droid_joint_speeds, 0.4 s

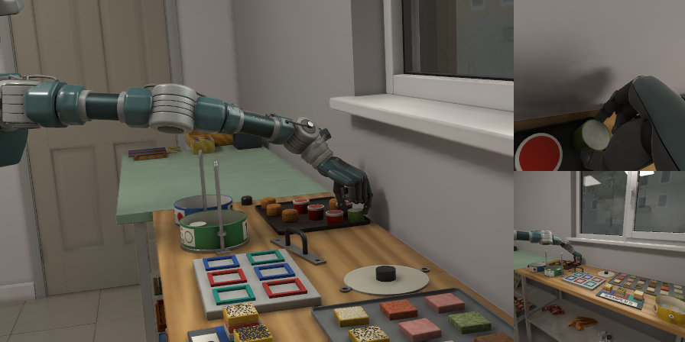R joints 83 61 -107 41 65 -50 79, 578 -699 875, 12 -5 -99, 20 -98 7, 19, tips 15 23 124, 15 69 125, 7 43 69, -10 41 61, -21 40 56. Torso joints 682. Base. Camera -722 -1538 1272, 74 65 -18, 65 -76 -7

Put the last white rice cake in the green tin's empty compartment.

[0.29, 0.25, 0.04, 0.46, -0.20, -0.31, 0.05, 0.96, 0.000, 0.000, 0.000, 0.000, 0.000, 0.000, 0.000, 0.000, 0.000, 0.000, 0.000, 0.000, 0.000, 0.000, 0.000, 0.000, 0.000, 0.000, 0.000]
